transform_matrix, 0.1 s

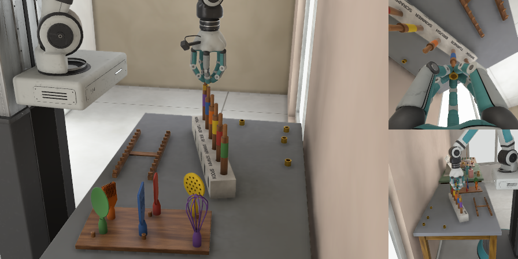R 435 200 224, 0 0 -100, -4 100 0, 14, tips 0 -15 146, 15 -5 145, 9 12 145, -8 11 146, -13 -5 145. Base. Camera 723 -1164 669, -22 89 -41, 97 24 0
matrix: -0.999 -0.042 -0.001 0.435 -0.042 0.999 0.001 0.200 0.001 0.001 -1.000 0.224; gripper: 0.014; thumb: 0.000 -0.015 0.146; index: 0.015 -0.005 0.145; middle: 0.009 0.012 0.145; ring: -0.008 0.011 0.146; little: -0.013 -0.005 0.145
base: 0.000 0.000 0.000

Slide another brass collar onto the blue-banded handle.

matrix: -0.999 -0.042 -0.001 0.435 -0.042 0.999 0.001 0.200 0.001 0.001 -1.000 0.218; gripper: 0.000; thumb: 0.000 -0.004 0.139; index: -0.001 -0.001 0.136; middle: -0.001 -0.001 0.135; ring: 0.003 -0.001 0.136; little: -0.001 -0.001 0.138
